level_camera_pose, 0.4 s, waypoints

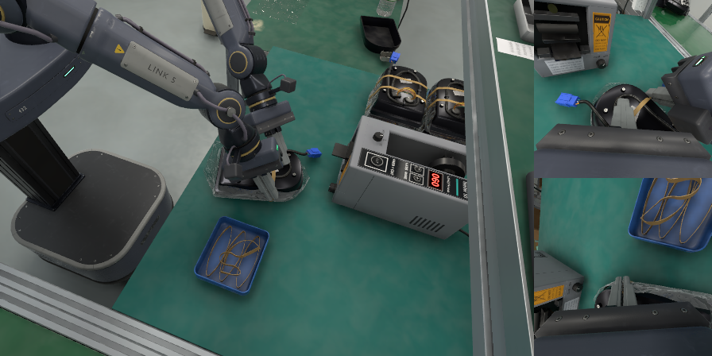R 51 558 343, 46 85 -25, -89 45 -8, 2. L 77 542 423, 40 63 -66, -75 -19 -64, 0. Camera 599, 6 82 56, 100 -7 0
R513640336546585475411545492002 L519635356540563434425481436000

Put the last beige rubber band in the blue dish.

R500637333525593473409512460000 L520637357539564434426480436000
